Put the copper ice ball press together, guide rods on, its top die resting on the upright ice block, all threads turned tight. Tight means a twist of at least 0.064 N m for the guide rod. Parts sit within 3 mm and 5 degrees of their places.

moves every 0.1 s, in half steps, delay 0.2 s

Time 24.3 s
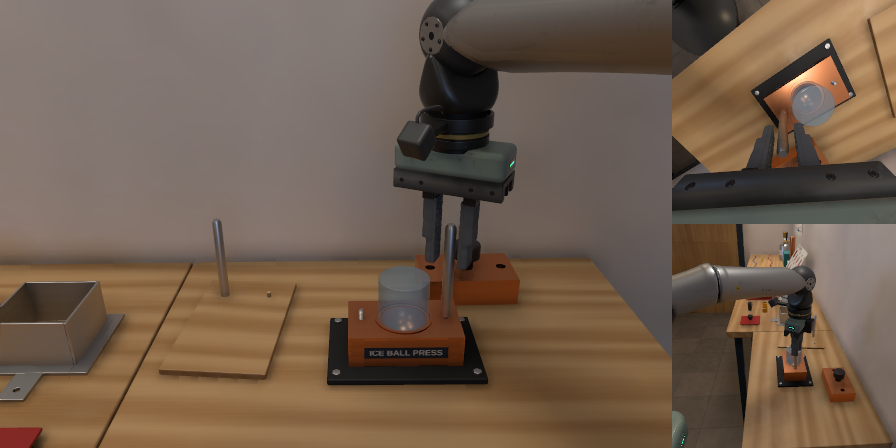C523 R529572389500600500408500539024e574512311

R500500500500424500500
R502500500500450500500
R498500500500462500500
R500500500500464500500
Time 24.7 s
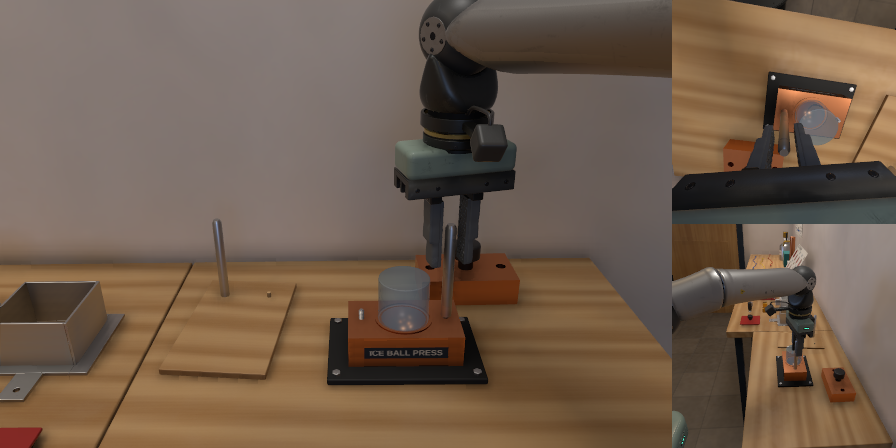C523 R529572389500600500403500475024e578513313

R500502500500464500500e520510514
R500500498500470502500e538518525
R502500500500484502500
R500498500500494500500e514508511
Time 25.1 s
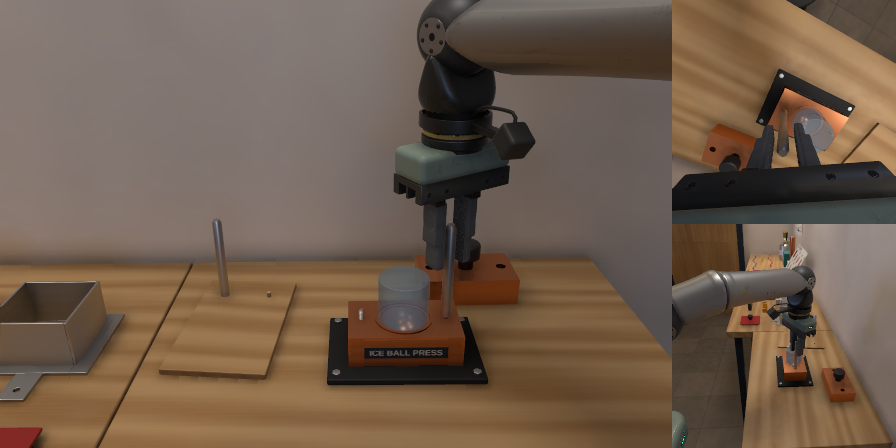C523 R529572389500600500414500449024e581515315

hold
hold
hold
R500502500500500500476
